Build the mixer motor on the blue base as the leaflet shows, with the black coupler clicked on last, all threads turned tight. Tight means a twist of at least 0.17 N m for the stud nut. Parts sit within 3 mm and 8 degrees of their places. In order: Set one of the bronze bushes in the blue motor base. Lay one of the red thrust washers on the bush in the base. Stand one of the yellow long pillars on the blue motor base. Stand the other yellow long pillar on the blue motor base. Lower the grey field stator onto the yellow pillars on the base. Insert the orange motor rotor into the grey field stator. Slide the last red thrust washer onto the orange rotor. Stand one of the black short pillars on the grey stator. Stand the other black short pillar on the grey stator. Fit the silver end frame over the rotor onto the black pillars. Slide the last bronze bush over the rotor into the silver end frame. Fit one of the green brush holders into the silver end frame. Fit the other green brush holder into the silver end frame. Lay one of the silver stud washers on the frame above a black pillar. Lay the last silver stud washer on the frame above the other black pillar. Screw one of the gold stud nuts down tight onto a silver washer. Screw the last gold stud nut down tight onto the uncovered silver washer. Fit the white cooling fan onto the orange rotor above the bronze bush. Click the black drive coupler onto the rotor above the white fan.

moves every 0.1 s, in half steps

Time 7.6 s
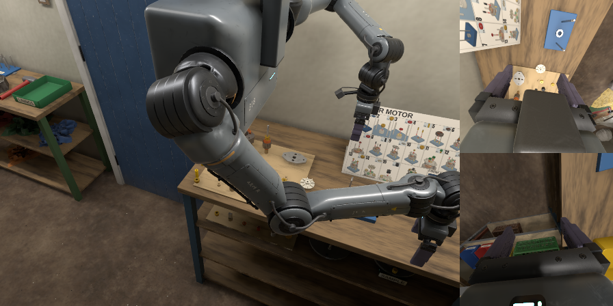C542 R627692370500600500540500592094e536645365 L615679479500600500460500408094e590581541

hold
R500494500 L500496500
R500482500e500482500 L500482500e500482500
R500468500e500464500 L500466500e500464500
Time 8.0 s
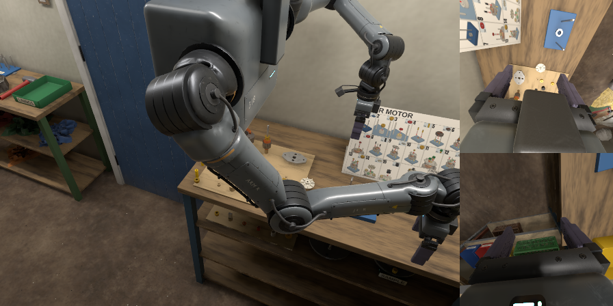C542 R626689370500600500540500592094e536643365 L615676479500600500460500409094e590580541

R502454501e500456500 L502454501e500456500
R500448500e500458500 L500448500e497456501
R500452500e500460500 L500452500e499458502
R500462500e500460500 L500460500e500460500
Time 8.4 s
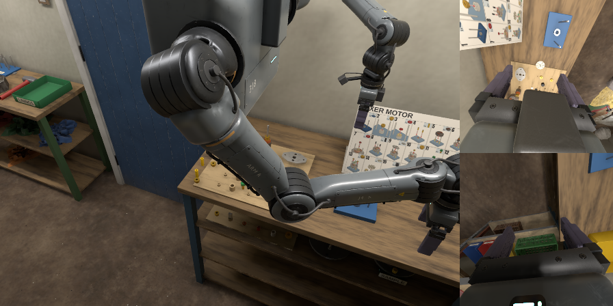C542 R627678370500600500540500591094e537634365 L615665479500600500460500408094e590570542

R500464500e500460500 L500464500e501462498
R500462500e500460500 L500462500e501462498
R500464500e500460500 L500466500e501462498
R500478500e498466499 L500478500e503468497
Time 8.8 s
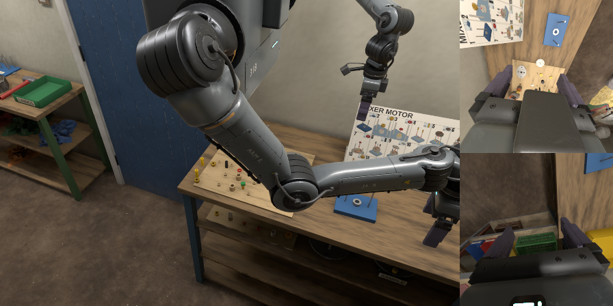C542 R627670370500600500540500592094e537625365 L616657479500600500460500409094e590561542

hold
hold
hold
L500498500
hold
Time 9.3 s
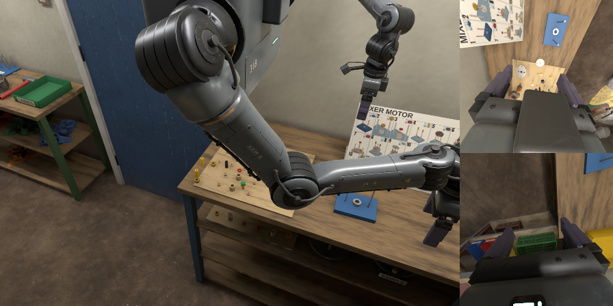C542 R627670370500600500540500592094e536623365 L615657479500600500460500409094e590559541

hold
R500502494498500499500
R504510480493498495500
R505520466489496491500
R504530452485494489500
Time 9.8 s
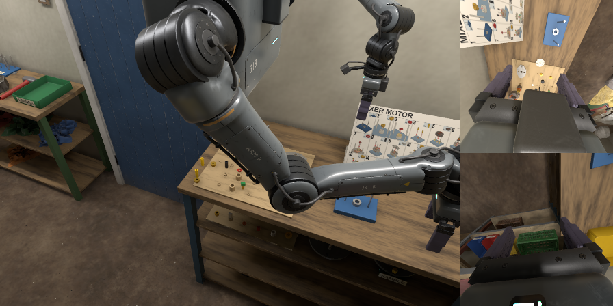C542 R627672366503600495539503592094e535624362 L615657479500600500460500408094e590559541

R503538439480490485500
R502544427477486482500
R498550421477484482500
R493552422477480482500e460508428
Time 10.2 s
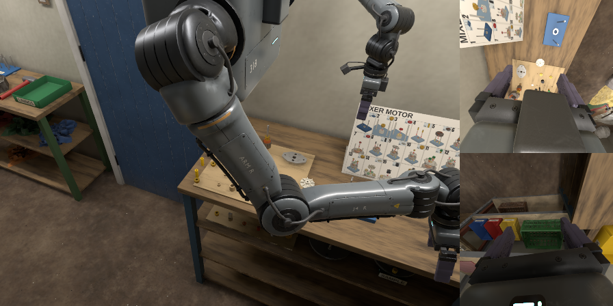C542 R628682350517596479531515594094e529627350 L615657479500600500460500408094e590559541

R498538430478470480500e461500415
R511506453479456478500e468490409
R514478486483444478500e474478405
R494478510487438484500e476468401
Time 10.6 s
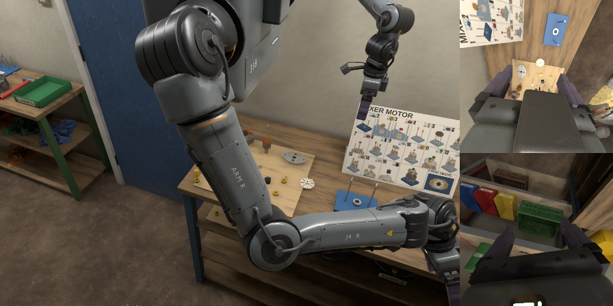C542 R629685340540588474503527596094e521624330 L615657479500600500460500408094e590559541

R458494517493438497500e474460405
R422514516496440509500e472456411
R391530507500446522500e469452416
R363538496502452531500e468450424
